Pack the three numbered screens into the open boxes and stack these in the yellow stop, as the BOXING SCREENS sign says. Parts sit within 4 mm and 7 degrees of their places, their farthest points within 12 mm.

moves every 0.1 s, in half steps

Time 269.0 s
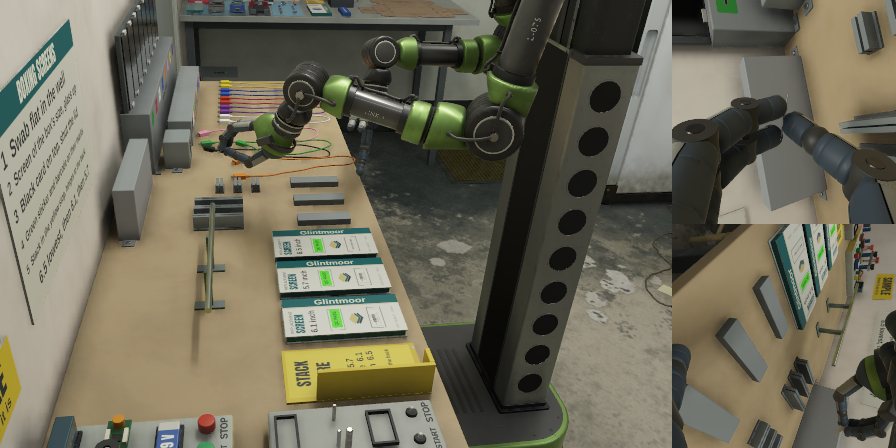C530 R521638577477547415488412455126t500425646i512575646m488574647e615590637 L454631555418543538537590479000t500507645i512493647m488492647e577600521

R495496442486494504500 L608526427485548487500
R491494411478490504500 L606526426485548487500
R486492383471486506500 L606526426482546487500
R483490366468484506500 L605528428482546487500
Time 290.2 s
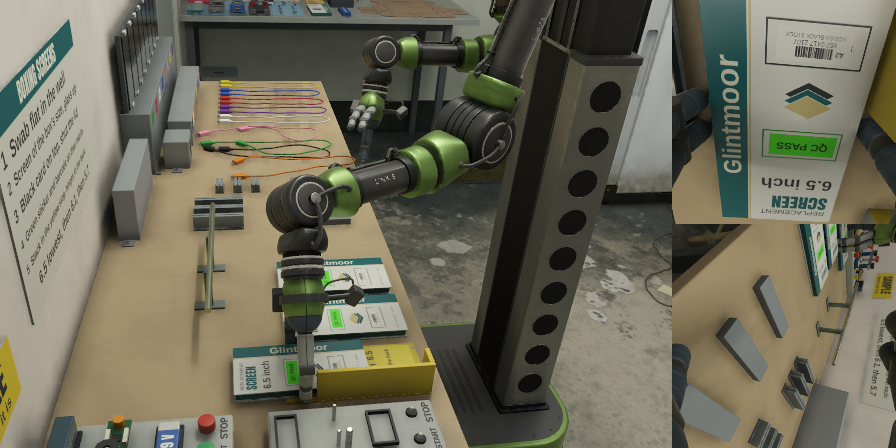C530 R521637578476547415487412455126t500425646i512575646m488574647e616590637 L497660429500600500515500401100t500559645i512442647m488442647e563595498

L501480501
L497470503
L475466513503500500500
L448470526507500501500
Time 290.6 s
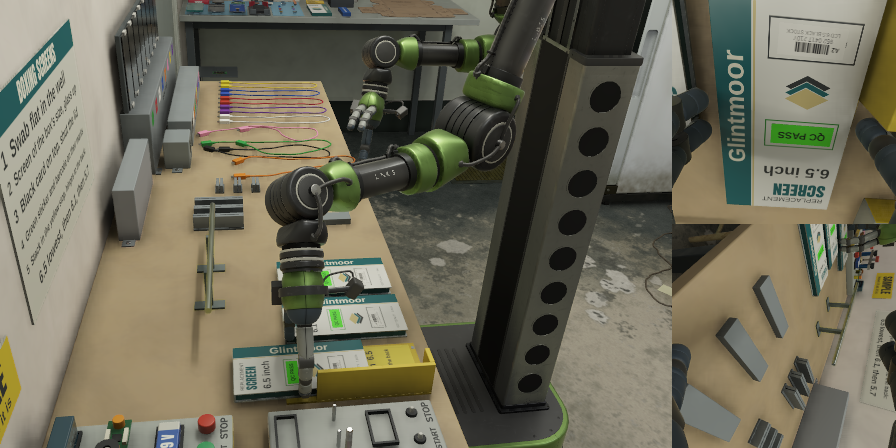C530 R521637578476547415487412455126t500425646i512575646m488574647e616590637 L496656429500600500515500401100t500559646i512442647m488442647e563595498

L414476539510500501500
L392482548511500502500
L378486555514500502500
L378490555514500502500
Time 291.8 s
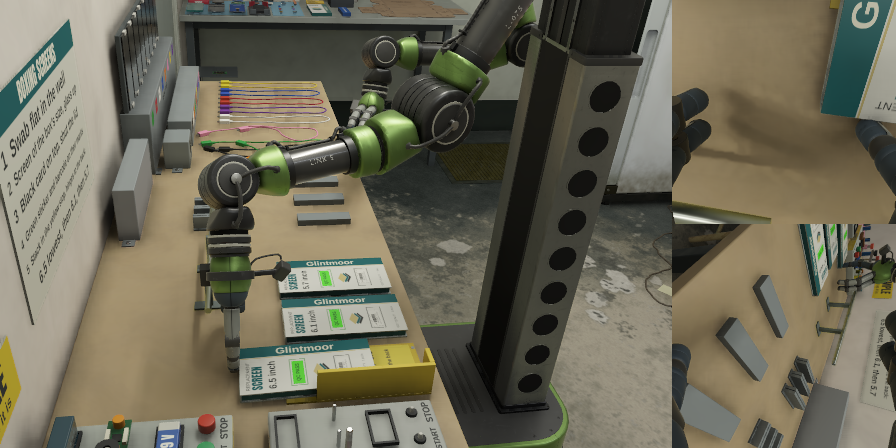C530 R521638578476547415487412455126t500425646i512575646m488574647e616590637 L472658443498599512514512402100t500559646i512442647m488442646e546586494

L564500506
L563498505
L557500505
L551500506
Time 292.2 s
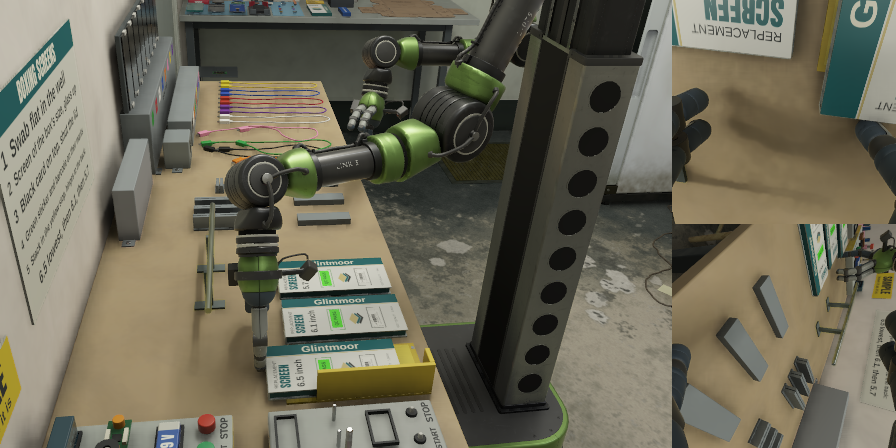C530 R521637578476547415487412455126t500425646i512575646m488574647e616590637 L481658444498599512514512402100t500559646i512442647m488442646e554591497

L539500505
L529498504
L519498503
L511498502t500501500
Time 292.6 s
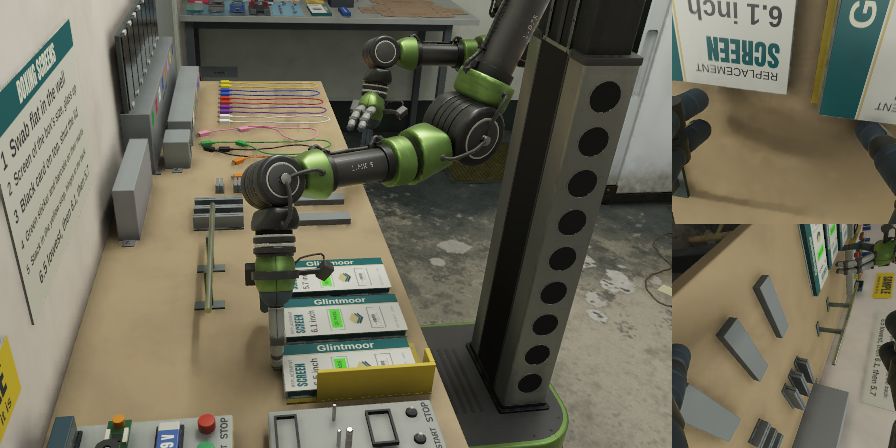C530 R521637578476547415487412455126t500425646i512575646m488574647e616590637 L486658444498599512514512402099t500559646i512442647m488442646e559594499

hold
L504498501
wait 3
L499496501
L493490502t500501499
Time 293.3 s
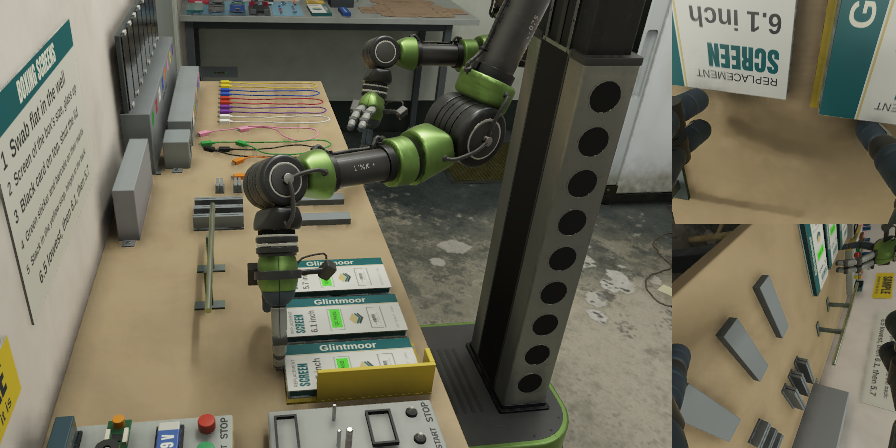C530 R521637578476547415487412455126t500425646i512575646m488574647e616590637 L487658444498599512514512402100t500559646i512442647m488442646e559594499

L490474502
L492458503
L511452512497500500500
L537454525494500500500t500500501
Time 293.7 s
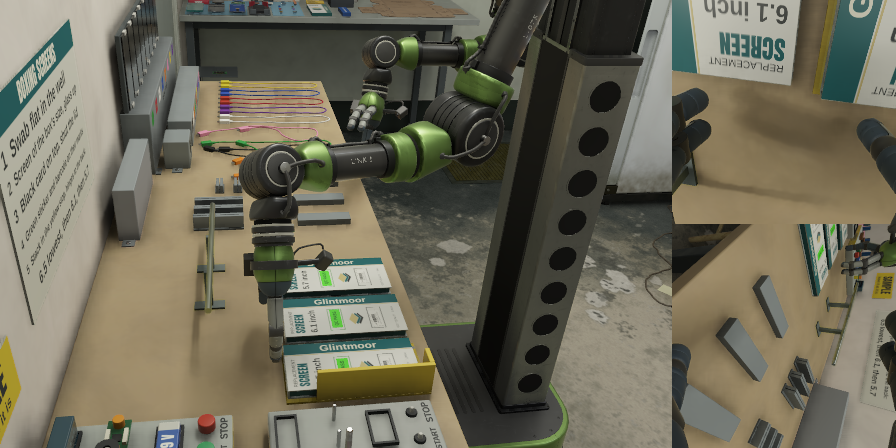C530 R521637578476547415487412455126t500425646i512575646m488574647e616590637 L485654445498599512515512402100t500560645i512442647m488442646e559594499

L575472543490500499500
L604488558489500498500
L618500566486500498500t500499500
L618504566486500498500
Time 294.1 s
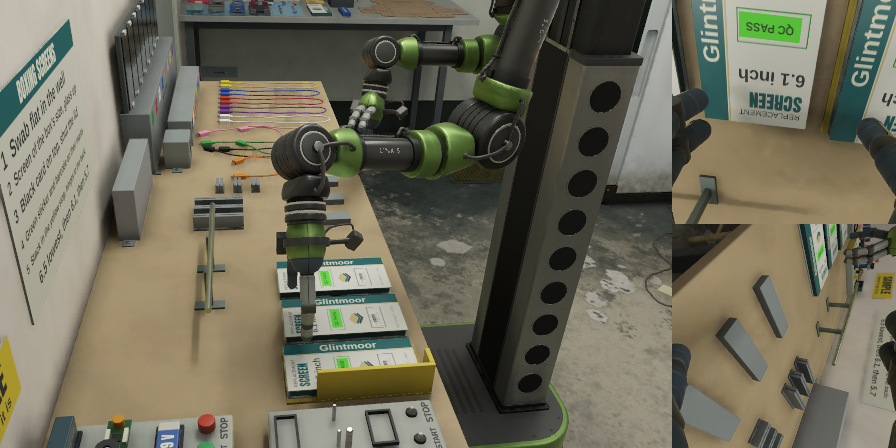C530 R521637578476547415487412455126t500425646i512575646m488574647e616590637 L499650452499600506515506401100t500560646i512442647m488442646e573599508

L598504553489500498500
L571504537491500498500
L539502522
L519502512
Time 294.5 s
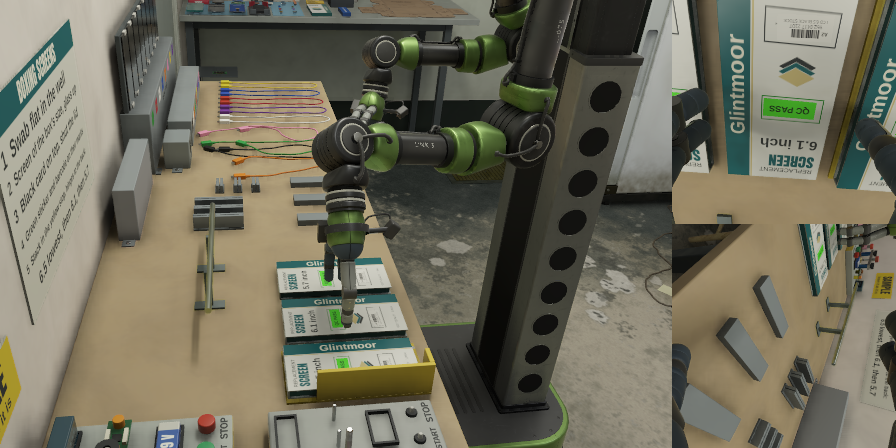C530 R521637578476547415487412455126t500425646i512575646m488574647e616590637 L511650459499600500515500401100t500559646i512442647m488442646e586601516

hold
hold
hold
L503512503
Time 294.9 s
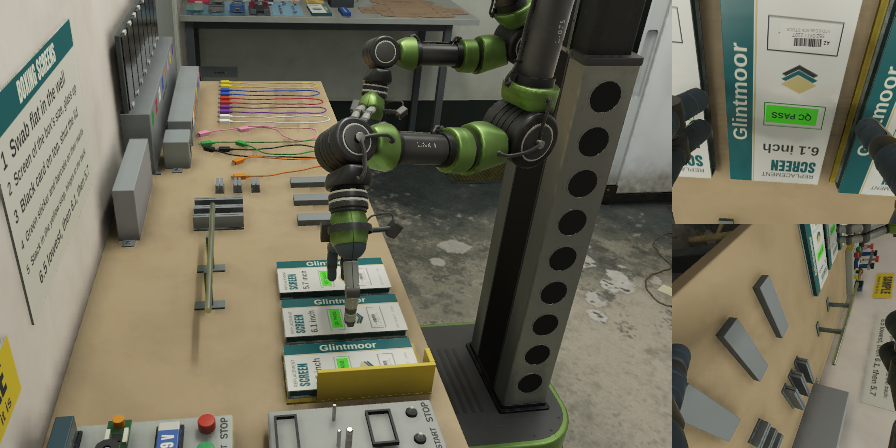C530 R521637578476547415487412455126t500425646i512575646m488574647e616590637 L512651460500600500515500401100t500559646i512442647m488442646e587601516

L503524503
L503536503
L501538501
L501538501
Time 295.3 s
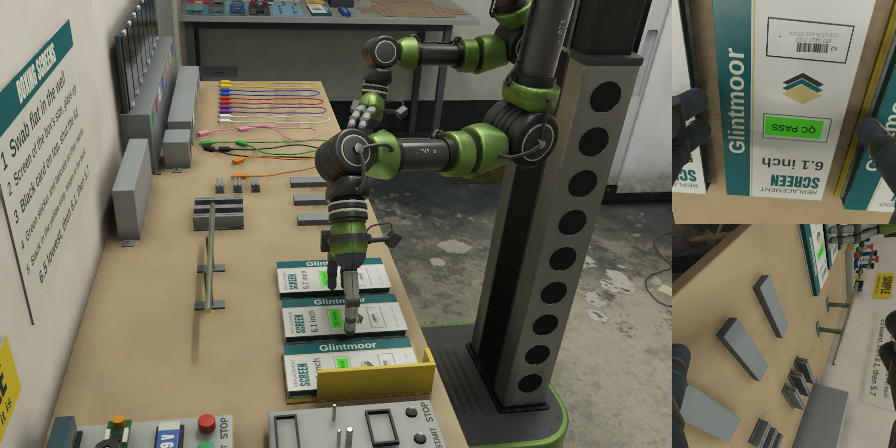C530 R521637578476547415487412455126t500425646i512575646m488574647e616590637 L513655461500600500515500401100t500559646i512442647m488442646e587601516

L501536501
L501528501
L501520501
hold
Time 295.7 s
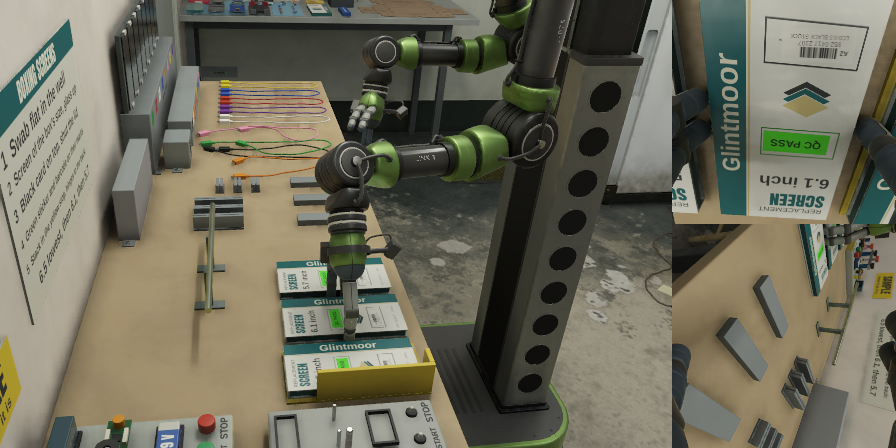C530 R521637578476547415487412455126t500425646i512575646m488574647e616590637 L513660461500600500515500401100t500559646i512442647m488442646e587601516

hold
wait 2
Lt500492500i500509500m500509500
Lt500488500i500512500m500512500
Lt500488500i500512500m500512500
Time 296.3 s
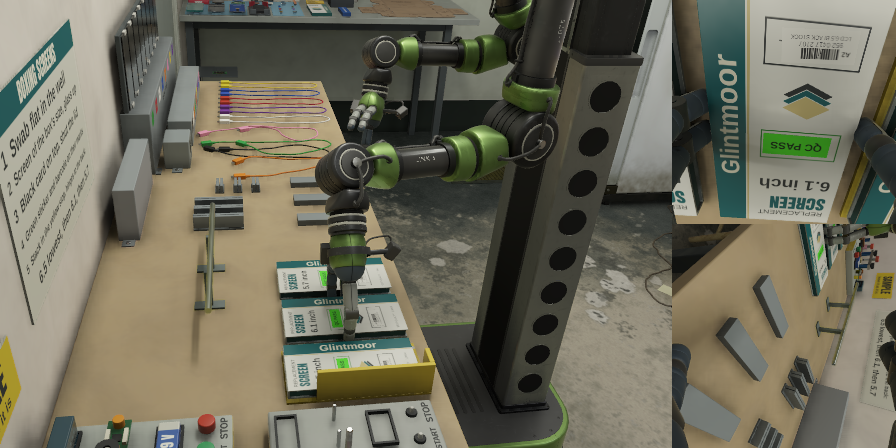C530 R521637578476547415487412455126t500425646i512575646m488574647e616590637 L513661461500600500515500401090t500555645i512447646m488447646e587601516

Lt500498500i500501500m500501500
Lt500495501i500503501m500503501
Lt500491501i500506501m500506501
hold
Lt500490500i500508500m500508500
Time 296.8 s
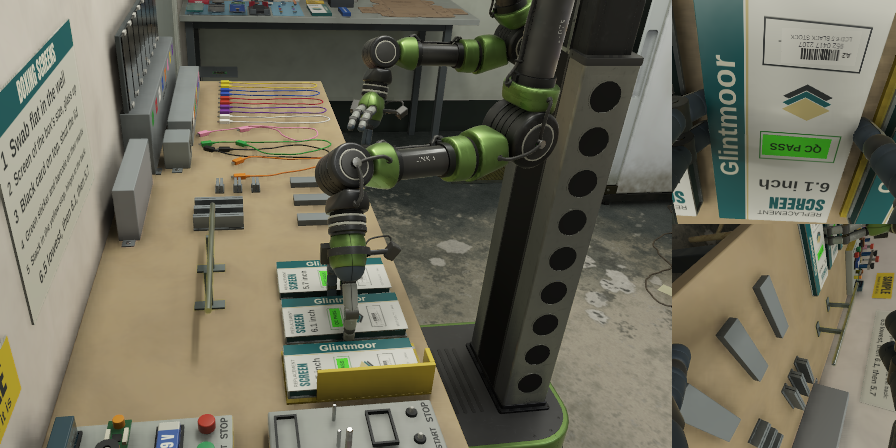C530 R521637578476547415487412455126t500425646i512575646m488574647e616590637 L513661461500600500515500401089t500554646i512448647m488447647e587601516

hold
hold
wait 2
L501490501
L501478501
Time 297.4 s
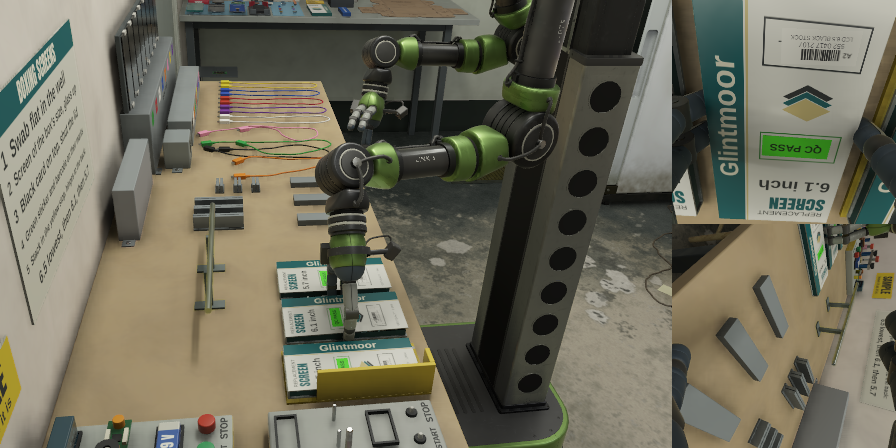C530 R521637578476547415487412455126t500425646i512575646m488574647e616590637 L513661461500600500515500401088t500554645i512448647m488448647e587601516

L501464496
L502454489
L504454466
L506464433
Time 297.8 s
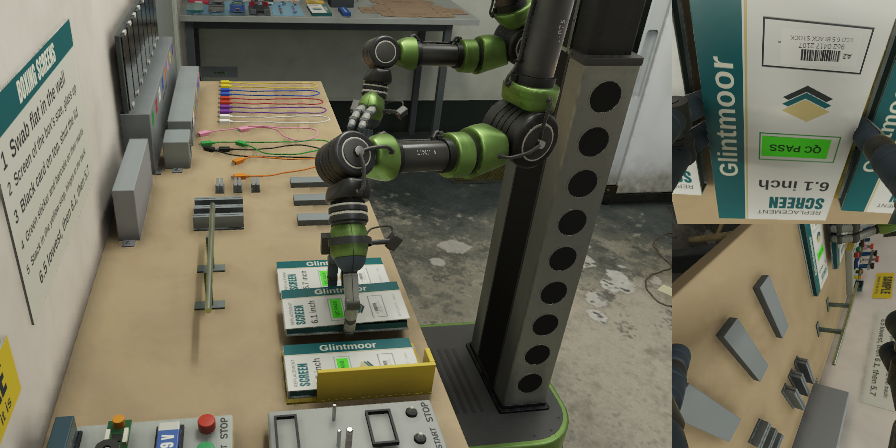C530 R521637578476547415487412455126t500425646i512575646m488574647e616590637 L513655459500600500515500401088t500553645i512448646m488448646e587601516

L509478406
L510492390
L509502400
L507512429
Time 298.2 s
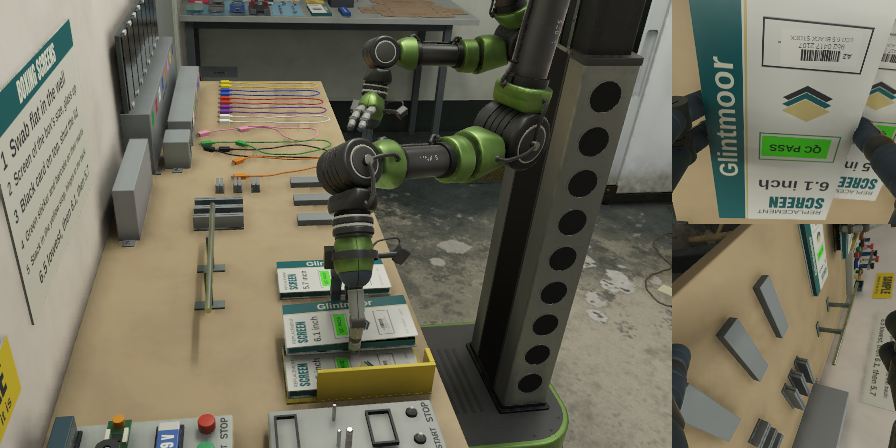C530 R521637578476547415487412455126t500425646i512575646m488574647e616590637 L514653446500600500515500401088t500553645i512448646m488448646e581600511

L508516459
L503514481
L503510494
L501504499
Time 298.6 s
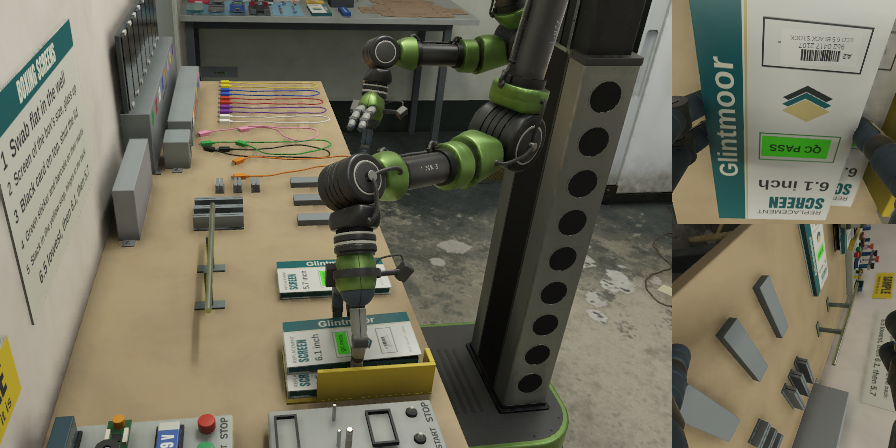C530 R521637578476547415487412455126t500425646i512575646m488574647e616590637 L515655438500600500515500401088t500553645i512448646m488448646e580600509

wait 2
Lt500493501i500506501m500506501
Lt500498500i500502500m500502500
Lt500501500i500499500m500499500
Lt500502500i500498500m500498500
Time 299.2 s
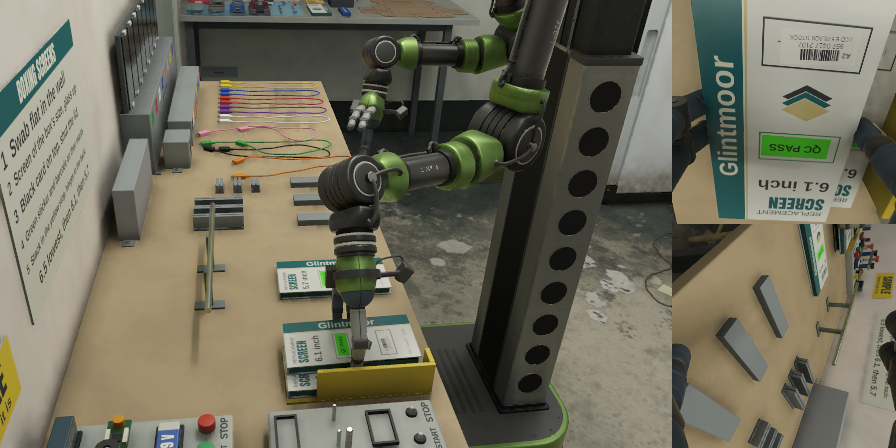C530 R521637578476547415487412455126t500425646i512575646m488574647e616590637 L515656438500600500515500401091t500554645i512446646m488446646e580600509

Lt500503500i500497500m500497500
Lt500504500i500496500m500496500
Lt500504500i500496500m500496500
Lm500498500
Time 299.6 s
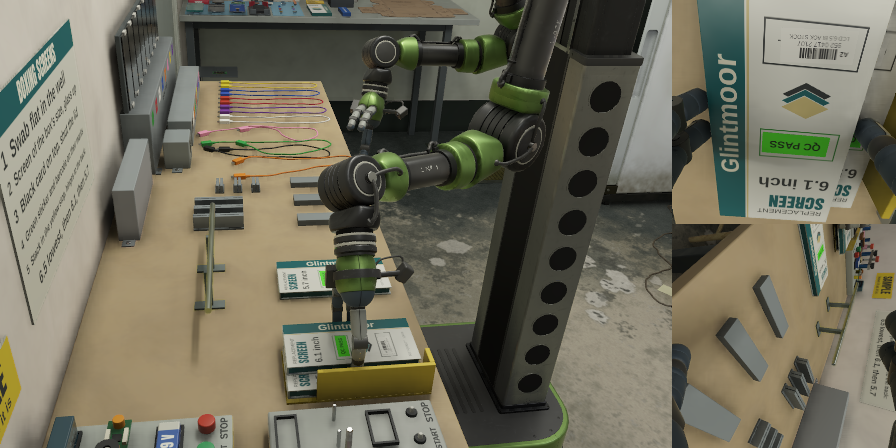C530 R521637578476547415487412455126t500425646i512575646m488574647e616590637 L515656438500600500515500401100t500559645i512442647m488442647e580600509

Lt500501500i500499500
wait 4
L501498501497500500500
L500496503493500499500
L500490506483500498500
L500484508473500497500
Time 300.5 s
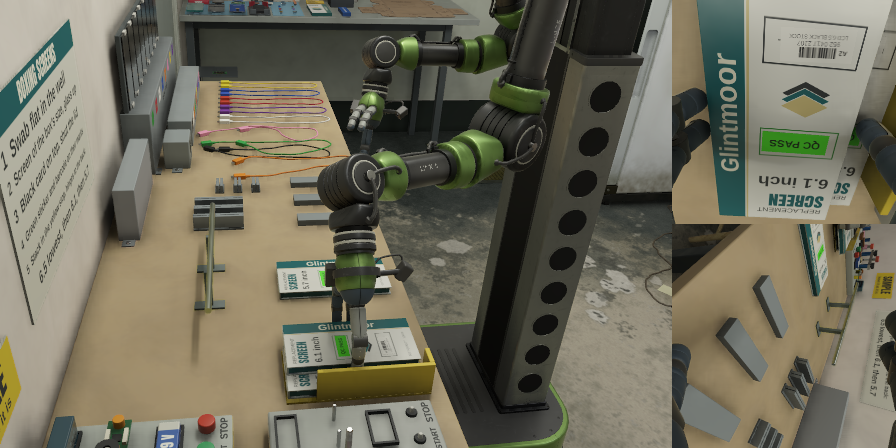C530 R521637578476547415487412455126t500425646i512575646m488574647e616590637 L515655438500600497515497401100t500559645i512441647m488442647e580600510

L501478511463500494500
L501476511457500494500
L500476508459500495500
L501480501466500496500
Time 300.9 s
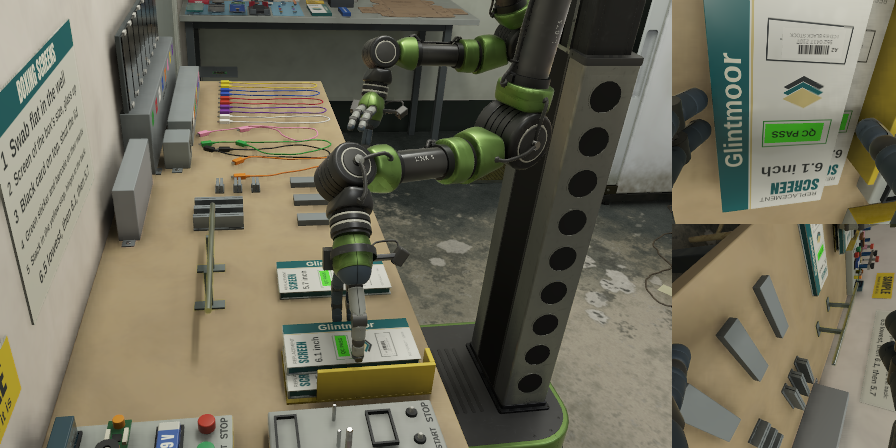C530 R521637578476547415487412455126t500425646i512575646m488574647e616590637 L515652439504597476514476404100t500559645i512441647m488442647e584601514

L502486491477500498500
L505494483
L504498477i500501500
L504498474m500501500
